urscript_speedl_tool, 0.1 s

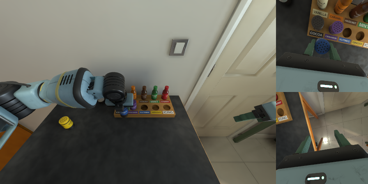R 427 311 192, -1 94 34, 100 1 0, 79. L -77 383 302, 0 94 33, 100 0 0, 43. Base. Head 0 42. Camera 1351, 0 67 74, 100 0 0

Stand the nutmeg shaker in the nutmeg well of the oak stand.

speedl(in_tool([0.000, 0.000, 0.000, 0.00, 0.00, 0.00]), a=5) # right
rq_move(72) # right
speedl(in_tool([0.006, 0.139, -0.001, 0.00, 0.00, 0.00]), a=5) # left
rq_move(164) # left
set_base([0.000, 0.000, 0.00])
set_head([0.00, 0.00])
